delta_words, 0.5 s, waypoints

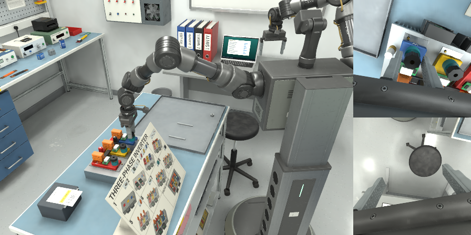R 518 581 1522, 0 100 0, -100 0 -5, 110. L -246 820 1106, 0 100 1, -18 1 -98, 37. Base. Camera 928, -2 55 83, 100 3 0

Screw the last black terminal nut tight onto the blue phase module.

R right 0 L left 2 up 1 ccw 34 close 37 B500500500
